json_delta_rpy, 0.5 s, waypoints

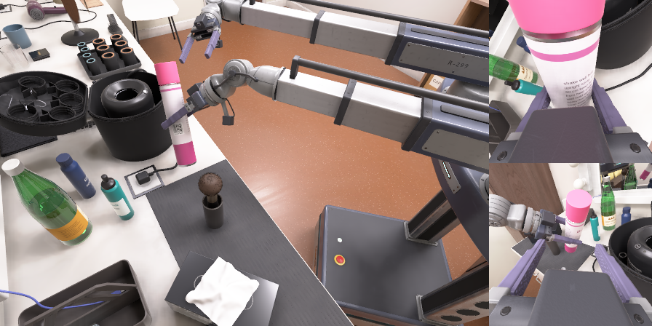R 850 -105 1062, -1 97 -23, 93 -7 -35, 80. L 859 82 965, 74 19 -64, -15 -89 -43, 55. Camera 548 601 1474, 13 -63 -76, -97 -23 2

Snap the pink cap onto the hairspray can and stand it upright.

{"right": {"position": {"x": 1.3, "y": -4.6, "z": 3.6}, "rotation": {"roll": 0.9, "pitch": 0.1, "yaw": 0.5}}, "left": {"position": {"x": 0.0, "y": 49.4, "z": 25.4}, "rotation": {"roll": -7.8, "pitch": -9.1, "yaw": 19.7}, "grip": 0.50}}
